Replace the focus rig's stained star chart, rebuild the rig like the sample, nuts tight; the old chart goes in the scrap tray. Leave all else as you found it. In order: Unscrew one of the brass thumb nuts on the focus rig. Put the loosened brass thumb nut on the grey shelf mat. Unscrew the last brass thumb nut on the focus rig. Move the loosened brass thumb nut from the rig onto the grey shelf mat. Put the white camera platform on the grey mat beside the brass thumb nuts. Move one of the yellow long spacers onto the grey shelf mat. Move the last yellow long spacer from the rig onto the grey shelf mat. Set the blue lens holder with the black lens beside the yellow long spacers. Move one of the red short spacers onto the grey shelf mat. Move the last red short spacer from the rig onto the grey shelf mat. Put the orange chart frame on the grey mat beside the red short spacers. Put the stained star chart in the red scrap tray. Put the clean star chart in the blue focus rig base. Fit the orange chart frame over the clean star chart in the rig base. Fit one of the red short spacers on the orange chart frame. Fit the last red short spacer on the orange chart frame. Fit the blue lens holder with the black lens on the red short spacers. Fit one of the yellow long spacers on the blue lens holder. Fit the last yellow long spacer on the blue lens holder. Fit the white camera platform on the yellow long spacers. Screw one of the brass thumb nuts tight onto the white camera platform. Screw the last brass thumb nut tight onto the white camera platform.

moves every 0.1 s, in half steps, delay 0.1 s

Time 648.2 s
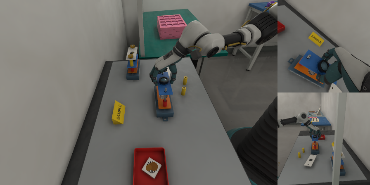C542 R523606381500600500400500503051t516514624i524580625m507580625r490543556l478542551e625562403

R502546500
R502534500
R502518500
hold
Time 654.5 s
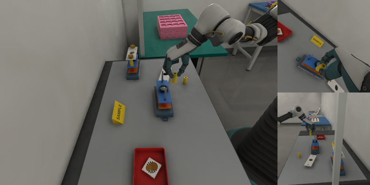C542 R531587372500600500400500503013t514533624i523560625m506562625r490542557l478541551e626563401

R452486448
R469506465
R485512485t501508498m500496499
Rr499501499
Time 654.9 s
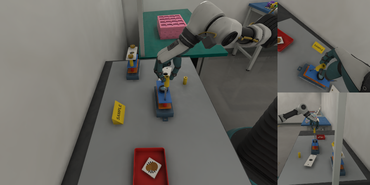C542 R523587365501600500400501503013t514533624i523560625m506562625r490542557l478541551e621559390

R502498500m500497499
Rt501507498
hold
hold
hold
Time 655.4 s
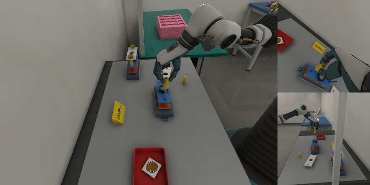C542 R523588365500600500400500503013t514533624i523560625m506562626r489543556l478541551e621559390

hold
R504494500
hold
R504496500
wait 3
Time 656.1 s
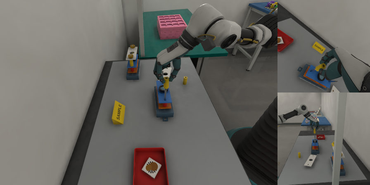C542 R523587365500600500400500503013t514533624i523560625m506562626r489543556l478541551e621560390

R502498500
R502500500
R502504500
R502506500
R502506498
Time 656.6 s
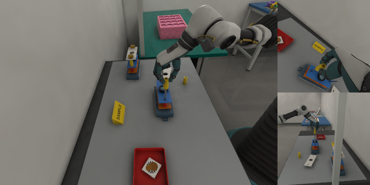C542 R523589365500600500400500503013t514533624i523560625m507562626r489543556l478541551e621560390

R502506498
hold
R504500500
hold
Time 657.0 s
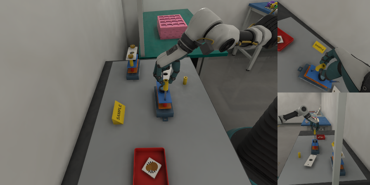C542 R523590365500600500400500503013t514533624i523560625m507562626r489543556l478541551e622560390

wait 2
R504512500
R504530500
R506554499
R504562498
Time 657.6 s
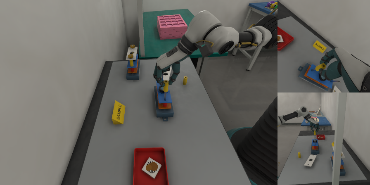C542 R523594365500600500400500503013t514533624i523560625m506562626r489543556l478541551e623561390

R504558498
R502540500
R504520500
hold
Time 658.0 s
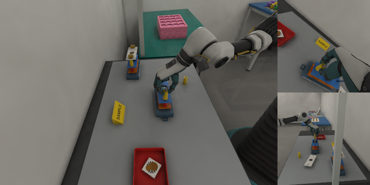C542 R523605365500600500400500503013t514533624i523560625m506562625r489543556l478541551e624562389

hold
hold
R502498498t501503499i500498499m500498499
Rt500499500i500499500m500499500
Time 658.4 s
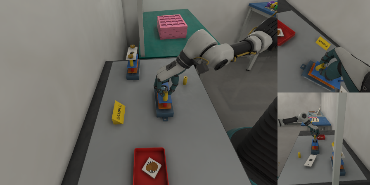C542 R523605365500600500400500503013t514533624i524560625m507562625r489543556l478541551e625562389

Rt500498500i500502500m500502500
Rt500496500i500505500m500505500
Rt500494500i500508500m500507500r500499502l500500502
R502492500r500500504l500499504
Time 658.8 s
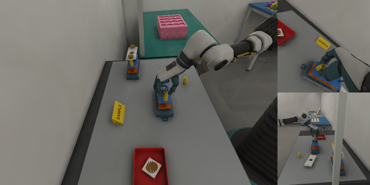C542 R523606365500600500400500503022t514529624i524565625m507566625r490543556l478541552e625562389

R502476500t501497500r500499504l500499503
R502454500i500501500r501497504l501498505
R504434502m500499500r501498504l501499504
R505428507m500499500r500499505l501499504
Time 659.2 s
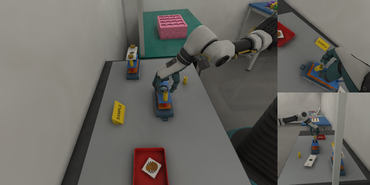C542 R524599365500600500400500503028t515526624i524569625m507569626r490540562l478539557e624562390

R516442520
R529464535
R549490561r500500501
R559506578r500500501
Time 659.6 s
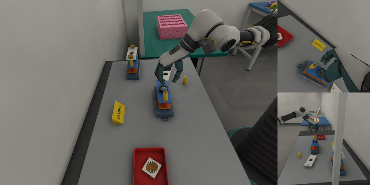C542 R528591371500600500400500503028t515526624i524569625m507568626r490540565l479539559e626563399

R567528586
R567544586
R567558584
R567562584
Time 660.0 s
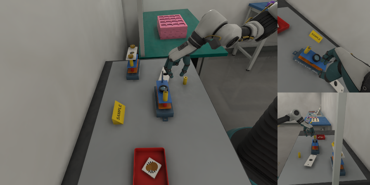C542 R541600388500600500400500503028t515526624i524569625m507568626r490540566l479539559e637564423

R565562582
R563562582
R561562582
R557558577
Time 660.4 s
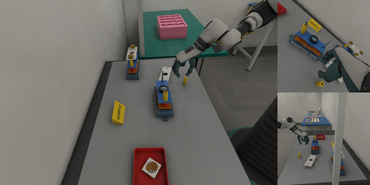C542 R553612404500600500400500503028t515526624i524569625m507568626r490540566l479539559e648557443

R549546563
R534532543500502500500
R518516522
hold
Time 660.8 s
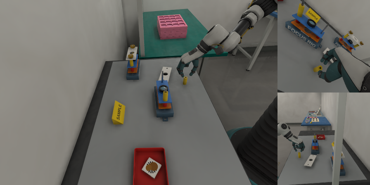C542 R560620414500600500400500504028t515526624i524569625m507568626r490540566l479539559e653551452

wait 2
R500498498
hold
R498500498
hold
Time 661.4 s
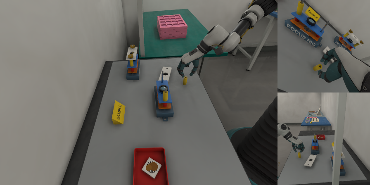C542 R560620414500600500400500504028t515526624i524569625m507568626r490540566l479539559e653552452

hold
hold
R498508498
R494518497
R496526498
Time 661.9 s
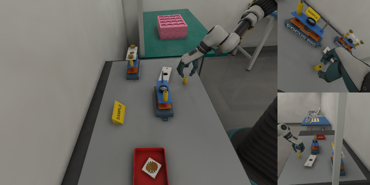C542 R560621414500600500400500504028t515526624i524569625m507568626r490540566l479539559e654554450

R496524498t500505500i500494500m500493500
R500516498t500502500i500497500m500499499
R500506498t500505499i500497499m500497498r500500499l500500499
Rt500503500i500495500m500494500r500500501l500500501
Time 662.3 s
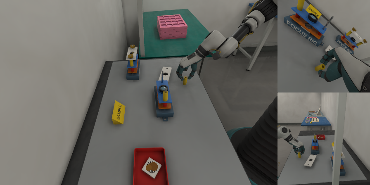C542 R559626414500600500400500504021t515529624i524565625m507565625r490540566l479539559e654557447

Rt500504500i500496500m500496500r500500501
Rt500502501m500497501r500500501
Rt500498500i500495500m500501500
Rt500502499i500499499m500498499r500500499l501500499
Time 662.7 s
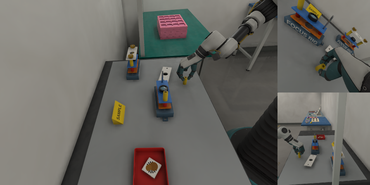C542 R559626414500600500400500504015t515531624i524561625m507562625r490540567l478539560e655557447

Rt500507498i499497499m499495498r500500497l501500498
Rl501500497
R500486498t500504499m500498499r500500497
R500466498t500504499m500497499r500500497l500500497
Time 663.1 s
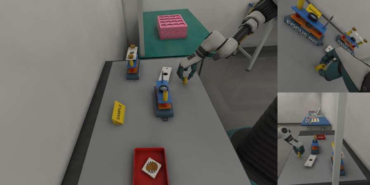C542 R559626414500600500400500504013t515532624i523560625m506560625r490540564l479539558e654556447

R494438495t500505499i500497499r500500497
R483412488r500500497l501500498
R464400479t500507498m500496499r500500497l501501498
R443400467l501501498
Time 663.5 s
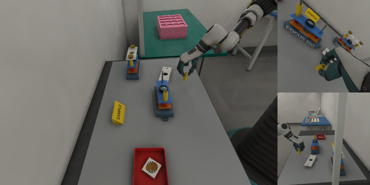C542 R557613413500600500400500504013t515532624i524559625m506560625r490540561l479539555e648547454

R427410459i499497499r500501497l500500498
R421412457500498498500t500507498m500495498l500500498
R420414455l500501498
R420416455t501508498r500501498
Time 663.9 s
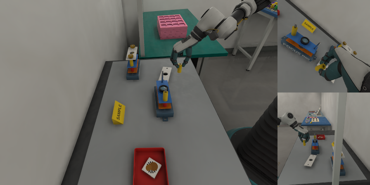C542 R543596406501600500400501504013t515532624i523559625m506560625r490541558l479540552e636548446

R421432457i500496499l500501499
R425458461r499501499l500501499
R439486466t500508498m500494498r499502499
R460506474t500510498
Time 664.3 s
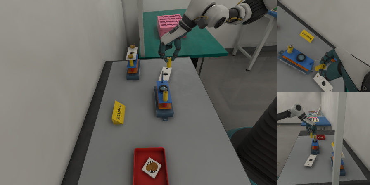C542 R528585399501600500400501503012t515532624i524559625m506560625r490542556l478541551e624554427

R481512486
Rt501510497i499496499
R502500500m499493497
hold
